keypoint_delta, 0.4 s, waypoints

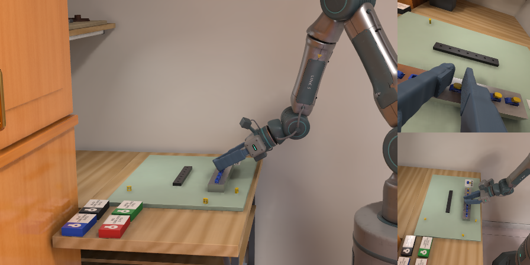R 51 479 1840, -86 50 13, 16 3 99, 17. Base. Camera 536, 0 21 98, 100 1 0

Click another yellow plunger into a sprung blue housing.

R499496501 B500500500
